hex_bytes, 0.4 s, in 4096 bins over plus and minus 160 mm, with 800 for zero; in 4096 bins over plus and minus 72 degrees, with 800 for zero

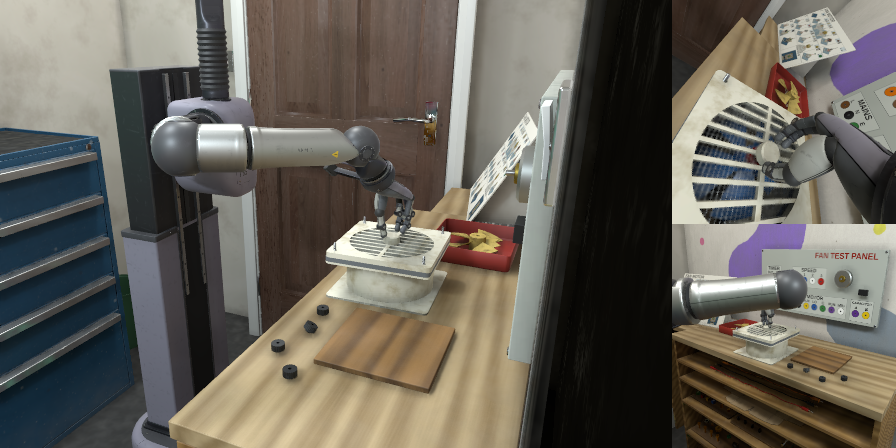R 111 343 959, 1 100 -1, 78 0 62, 31, tips 13 18 104, 21 62 105, 6 62 105, -8 36 46. Base. Camera 463, 0 33 94, 100 0 0

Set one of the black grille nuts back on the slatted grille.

6694427158058028C19C68008008007F47FB8008008008008007E9859800800800
